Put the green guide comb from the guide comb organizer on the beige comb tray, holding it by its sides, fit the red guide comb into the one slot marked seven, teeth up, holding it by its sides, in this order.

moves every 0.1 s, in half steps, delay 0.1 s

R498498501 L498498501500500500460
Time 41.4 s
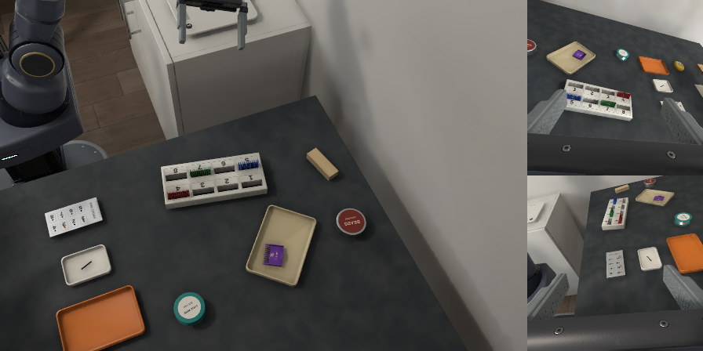C559 R364692347580547538537511408110e283632388 L482688441503545411405473484110e414629468

L496508491503500497460
L491522475507500496460
L488540454513500493500
L485558436518500489500
L481570428522500488468
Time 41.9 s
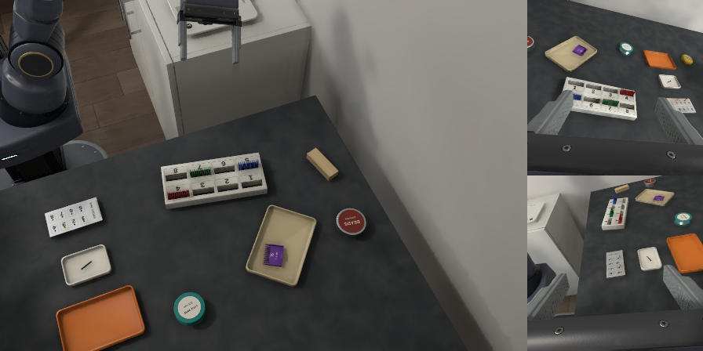C559 R364692347580547538537511408110e283633388 L481694433504551414404478482089e412629467

L481578428522500488500
L484582432522500488500
L485586434522500488500
L484584438520500489500
L485582442518500489500
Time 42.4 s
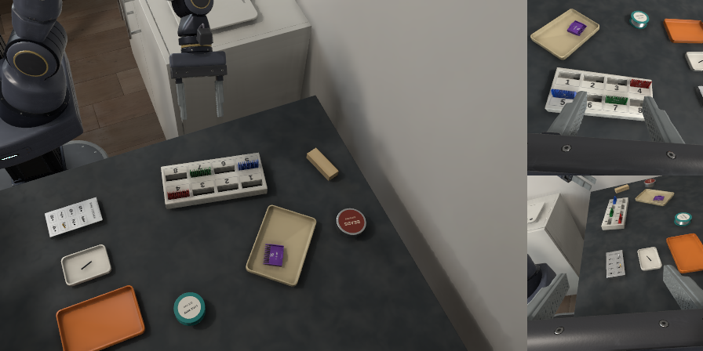C559 R364692347580547538537511408110e283633388 L477717414510566425402493480064e410628467

L488570454514500492500
L492550469509500494500
L496526485505500497500
hold
hold
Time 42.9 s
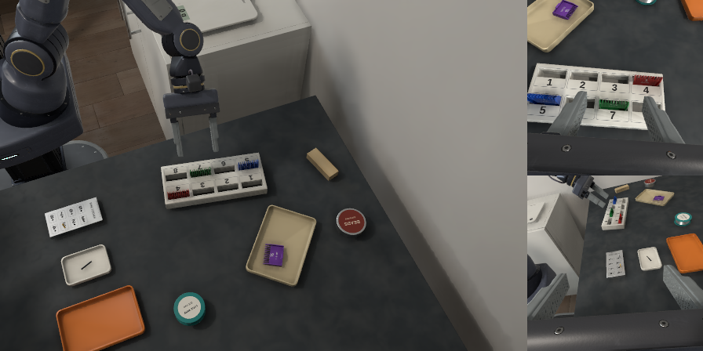C559 R364692347580547538537511408110e283632388 L475731405514572432402500480064e418631467

hold
hold
hold
L497496503
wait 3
L499510496
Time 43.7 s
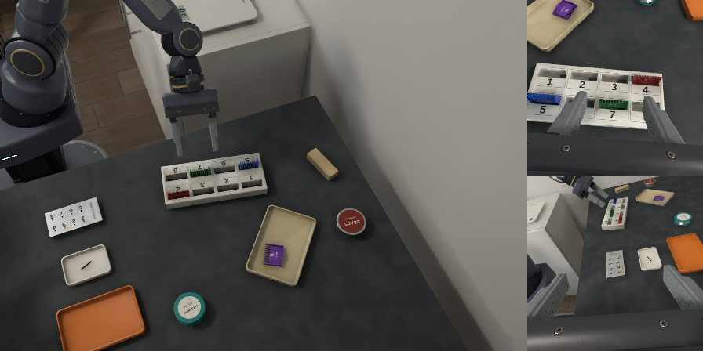C559 R364692347580547538537511408110e283633388 L475730405514572432402500480064e418631467

L501522489
R499500502 L500534484
L502540483
L501536487
L500528492
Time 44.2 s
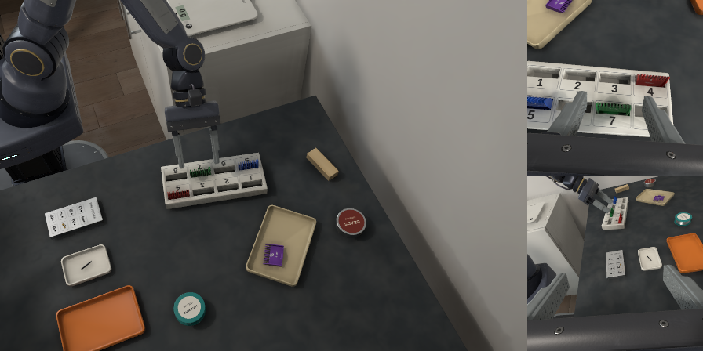C559 R364692347580547538537511408110e283632388 L475739401514572432402500480064e424634466

L499524496
L498518499
L498510501
hold
hold
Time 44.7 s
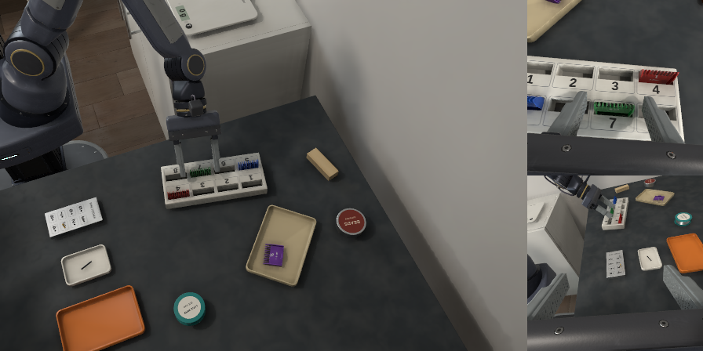C559 R364692347580547538537511408110e283632388 L475744400514572432402500480064e430637465

L499498502500500500473
hold
L498498501
hold
hold
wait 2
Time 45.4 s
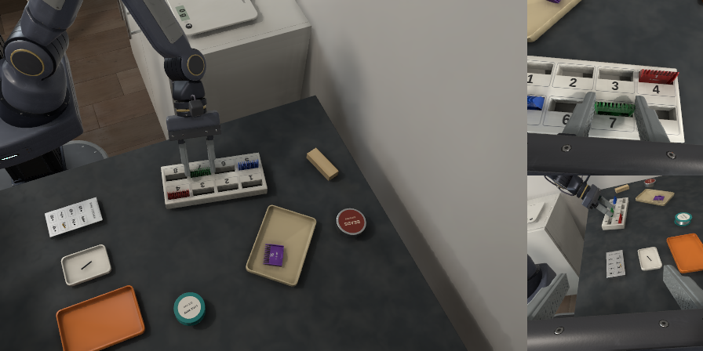C559 R364692347580547538537511408110e283632388 L475744400514572432402500480044e430637465

hold
hold
L499498502500500500504
hold
hold
L498498501
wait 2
L498488501
L498476501
L499462502
L500452500
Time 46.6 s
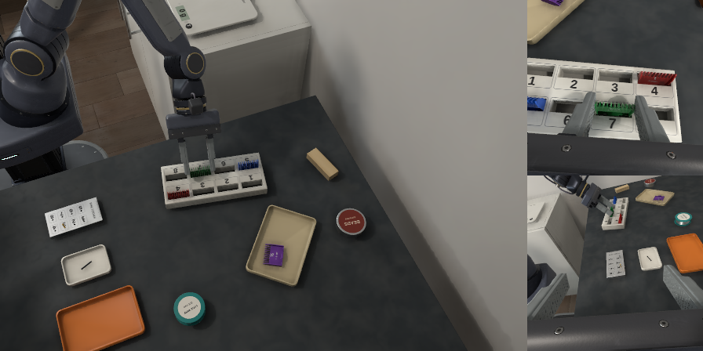C559 R364692347580547538537511408110e283632388 L475741400514572432402500480044e426635465

L514444490500496500500
L532446479500492500500
L554462463500488500500
L572480450499486498500
L582492443499486498500
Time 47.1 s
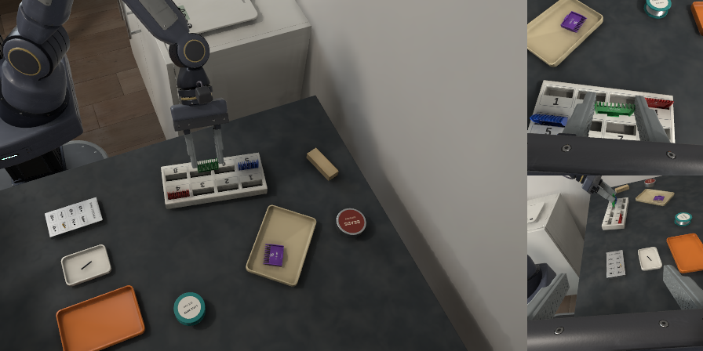C559 R364692347580547538537511408110e283632388 L482729395517572433403500475044e423633465

L586496442498486499500e557534473
L586498442498486499500
L585502445500486500500
L584508443500486500500
L581516446499486498500
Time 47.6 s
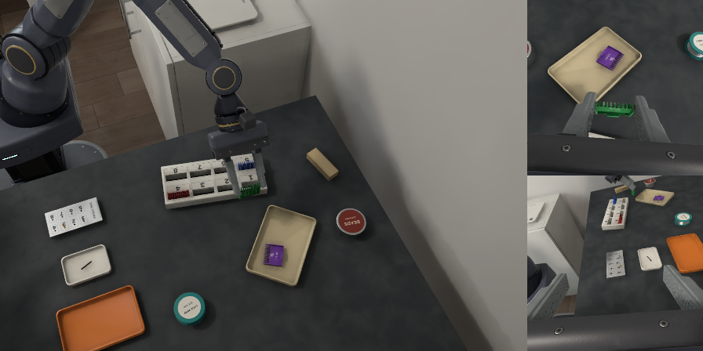C559 R364692347580547538537511408110e283632388 L505729380525572436407499463044e437642455

L567532455499488498500
L549542466499490498500
L526540483
L509532496499496498500
L501516504
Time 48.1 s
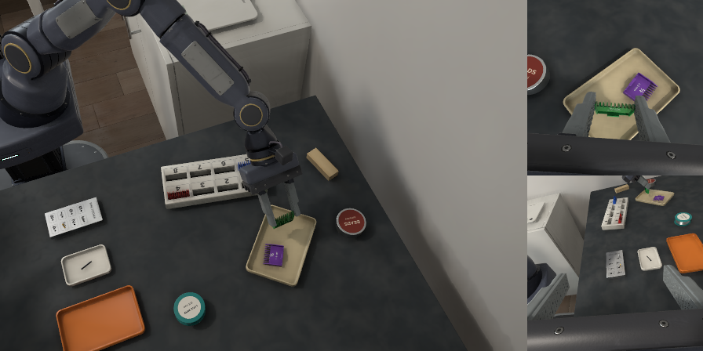C559 R364693347580547538537511408110e283632388 L521737369531572438411500455044e448654443

L497504503
hold
hold
hold
L498502501
L498506501
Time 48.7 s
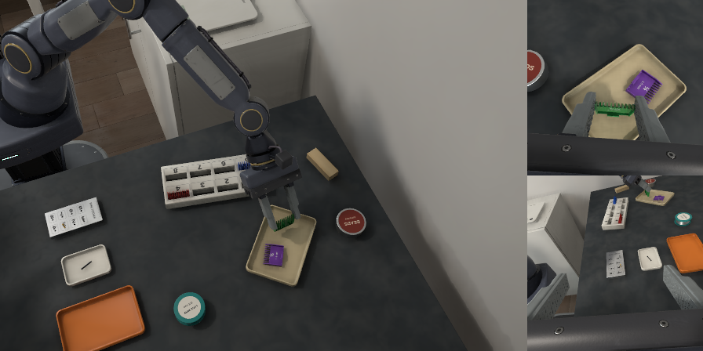C559 R364692347580547538537511408110e283632388 L521740369532572438411500454044e449655443

L499508502
L499506502
L497508503
L496508501
L498506501
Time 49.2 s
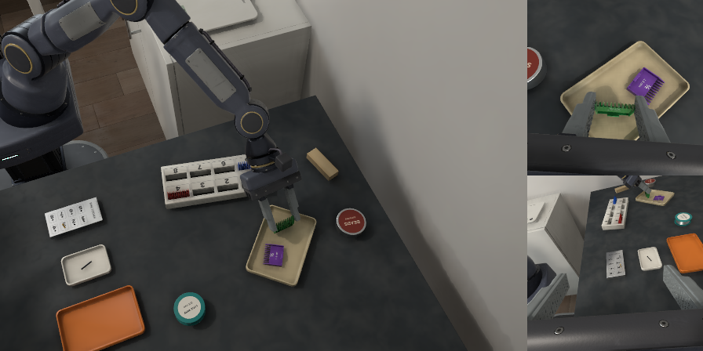C559 R364692347580547538537511408110e283632388 L521742369532572438411500454044e450656443

L498504501500500500520
hold
hold
hold
hold
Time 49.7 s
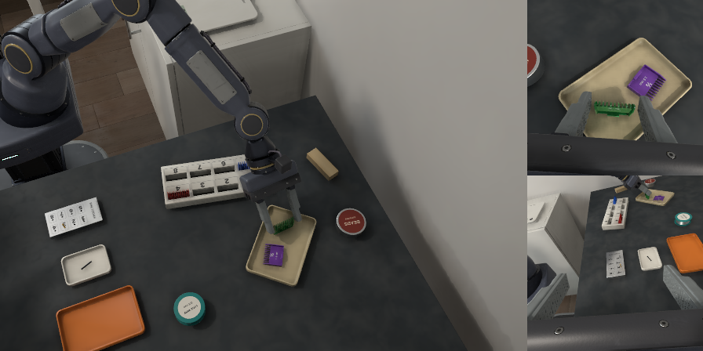C559 R364692347580547538537511408110e283632388 L521744369532572438411500454061e450657443

hold
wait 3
L494480508
L488462516
L470444527
L449440534502502501500
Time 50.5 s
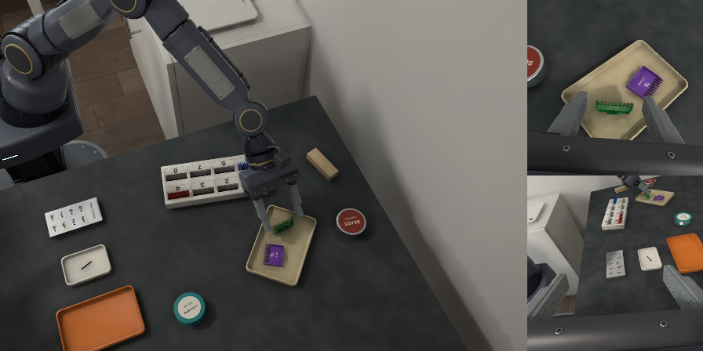C559 R364692347580547538537511408110e283632388 L520740370532572438411500454064e448654445

L423458537505508503500
L400482535509514504500
L389498534512518505500
L386502530512518505500
L385506533512518505500
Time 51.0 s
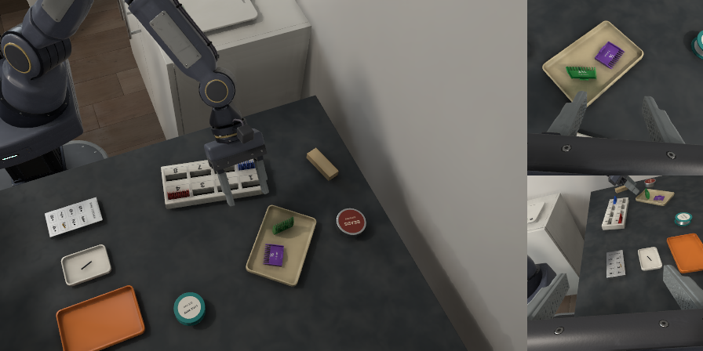C559 R364692347580547538537511408110e283632388 L499732379525576440408501462064e434640453

L386506532511518503500
L390506531511518503500
L404504528509516504500
L427504521507512504500
L452504513507508502500
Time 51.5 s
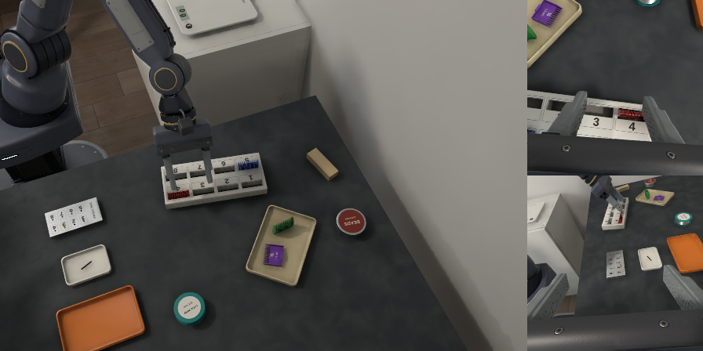C559 R364692347580547538537511408110e283633388 L470733387514582445403501476064e421632461

L477502506
hold
L497498503501500502500
L499498502
hold
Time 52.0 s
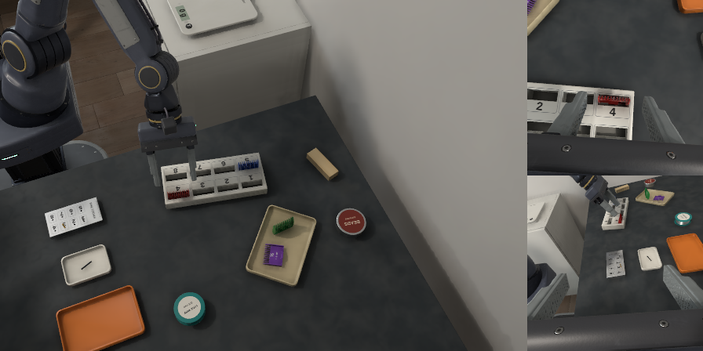C559 R364692347580547538537511408110e283633388 L464734389511584447402500480064e419631462

L500500500
L500512494
L501524487
L501530487
L501530489
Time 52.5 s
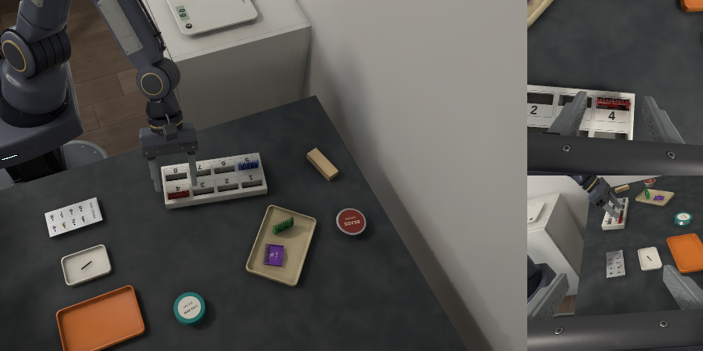C559 R364692347580547538537511408110e283633388 L464738387511584447402500480064e421632460

L500528494
L499522498
L500510500
L499502502
hold
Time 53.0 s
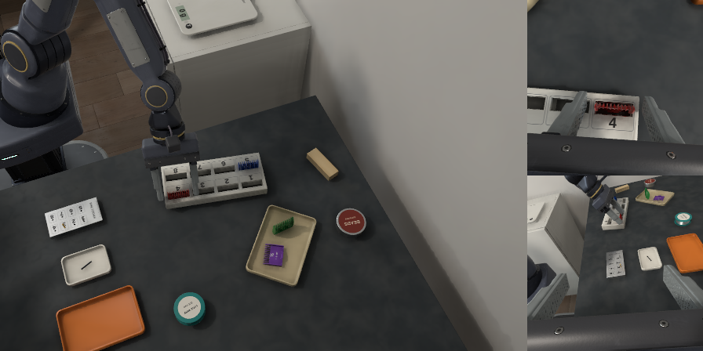C559 R364692347580547538537511408110e283632388 L465743385511584447402500480064e426635457

L498498501500500500473
hold
hold
L499498502
hold
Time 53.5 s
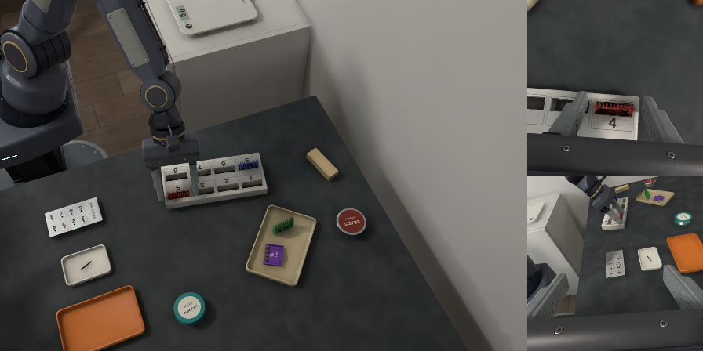C559 R364692347580547538537511408110e283632388 L465743385511584447402500480056e426635457

hold
hold
hold
hold
L498498501500500500504
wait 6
L499488502
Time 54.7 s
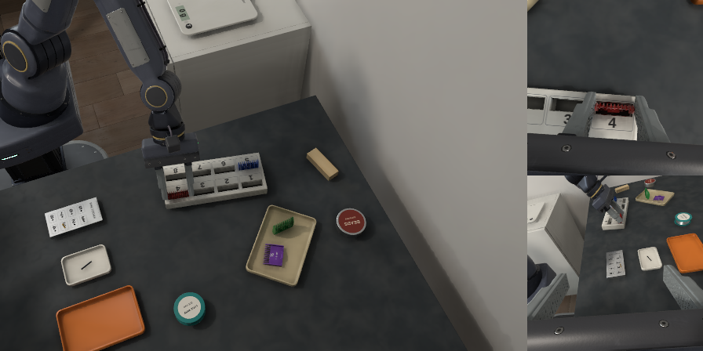C559 R364692347580547538537511408110e283632388 L465743385511584447402500480044e426635457

L499476502
L499464502
L501456504
L516452523
L533458545
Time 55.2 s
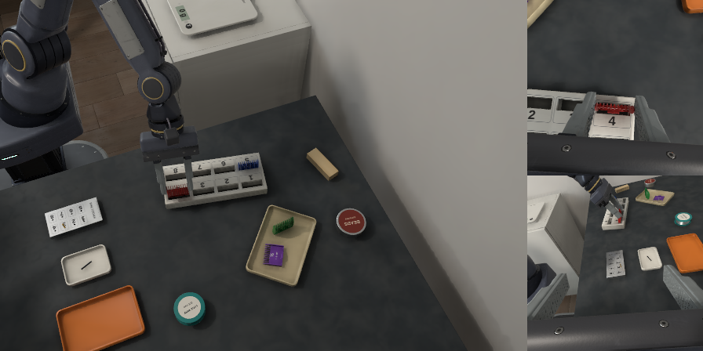C559 R364692347580547538537511408110e283632388 L465737386511584447402500480044e422632459

L547482562
L548508564
L532526543
L513530519
L502520506499500498500
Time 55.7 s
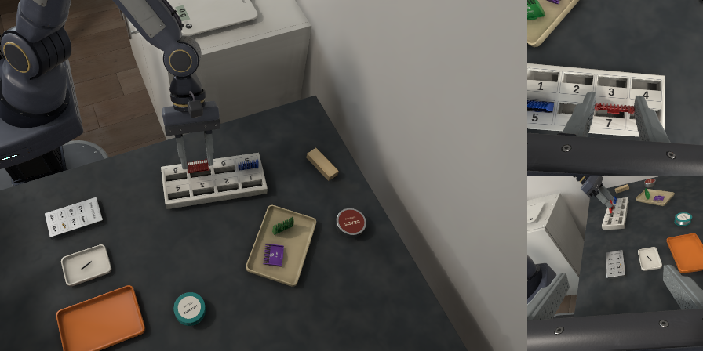C559 R364692347580547538537511408110e283633388 L475734399511584447402500480044e421632462

hold
hold
hold
L498500501
L498502501
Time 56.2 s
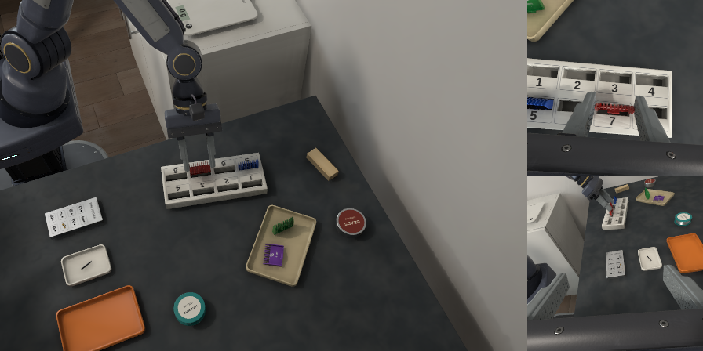C559 R364692347580547538537511408110e283633388 L476737400511584447402500480044e422632461

L499504502
L499508502
L498510501
L498510501
L501508502
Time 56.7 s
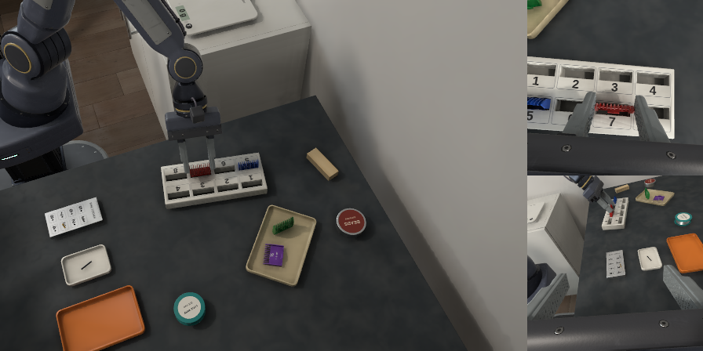C559 R364692347580547538537511408110e283633388 L475739400511584447402500480044e424633461

L499508502e511506503
L498510501
L499510502
L498508501
L498510501
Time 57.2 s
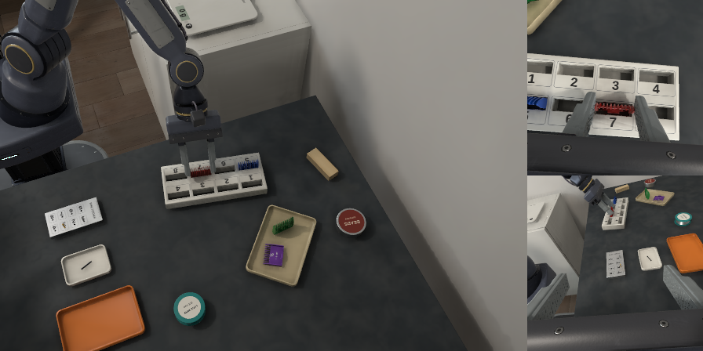C559 R364692347580547538537511408110e283632388 L476742400511584447402500480044e426634461

L498508501
hold
L498498501
hold
hold
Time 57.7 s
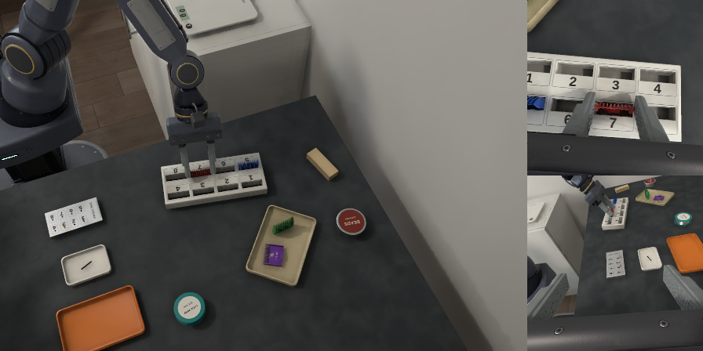C559 R364693347580547538537511408110e283632388 L476743400511584447402500480044e427635460

L499498502
hold
hold
L498498501500500500520
hold
hold
L499498502
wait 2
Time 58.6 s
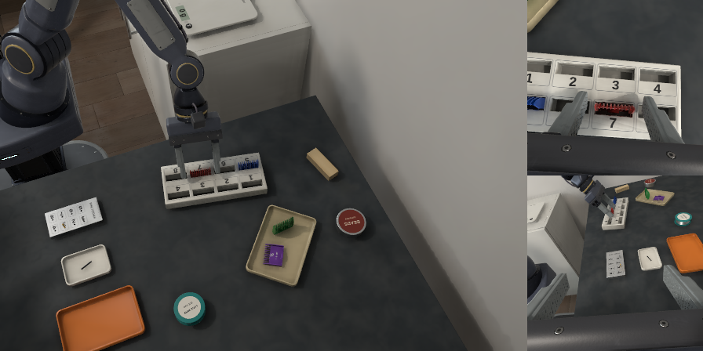C559 R364692347580547538537511408110e283632388 L476743400511584447402500480064e427635460

hold
hold
L497482505
L496462509
L496438518
L495422526
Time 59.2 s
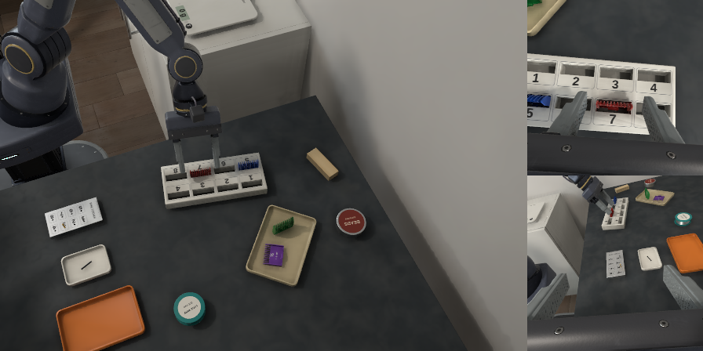C559 R364692347580547538537511408110e283632388 L475736402511584447402500480064e421632463

L492418533
L491426536
L492444531
L495462522
L496482509
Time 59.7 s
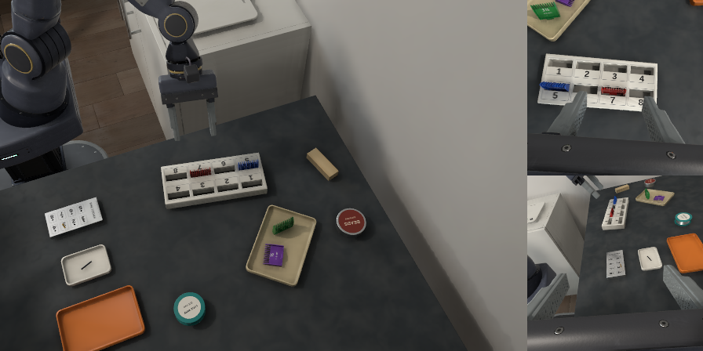C559 R364692347580547538537511408110e283632388 L474720409511584447402500480064e409628469

L499492502
hold
hold
hold
hold
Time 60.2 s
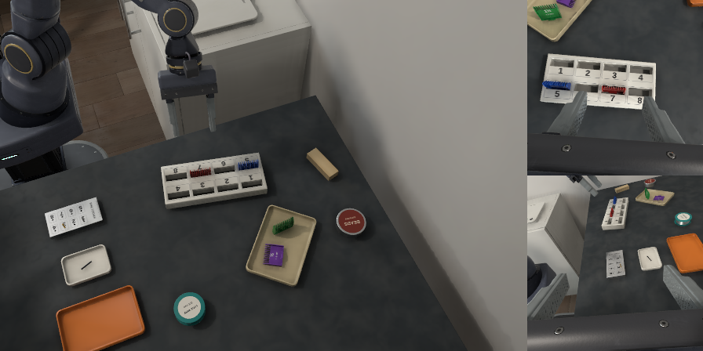C559 R364692347580547538537511408110e283632388 L474718409511584447402500480064e407627470

hold
hold
hold
hold
hold
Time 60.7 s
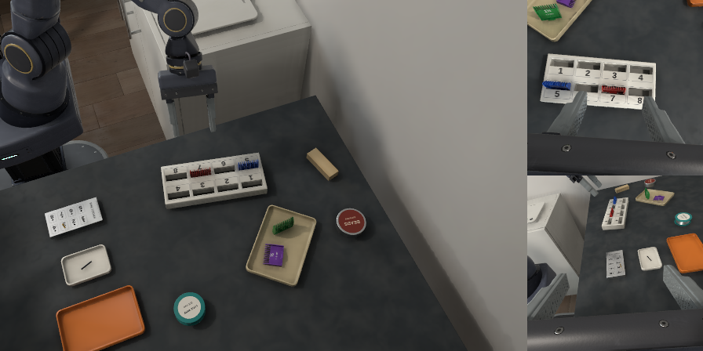C559 R364692347580547538537511408110e283632388 L474718409511584447402500480064e407627470

done
